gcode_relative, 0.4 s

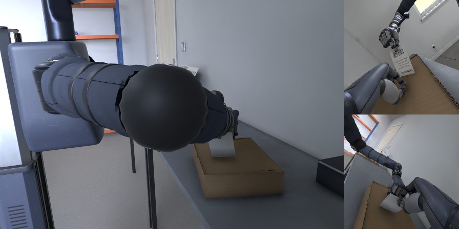R 463 -112 171, 30 49 -82, 43 69 58, 0, tips 15 43 123, 17 52 124, 7 45 63, -10 43 56, -22 42 51. L 521 -24 87, -7 -42 -91, 16 89 -42, 0, tips 14 -39 119, 18 -50 125, 7 -45 62, -10 -43 56, -22 -42 51. Base. Camera 136 -804 433, 25 94 -25, 96 -27 -4

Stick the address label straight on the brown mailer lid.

T1 G91 G1 X0.4 Y0.2 Z1.6
T2 G91 G1 X-0.1 Y0.3 Z0.2
T2 M100 (thumb) 1.6 -21.6 -6.7
T2 M100 (index) 3.3 20.7 -10.6
T2 M100 (middle) 0.0 0.8 2.9
T2 M100 (ring) 0.3 1.5 2.9
T2 M100 (little) 0.0 0.9 2.3
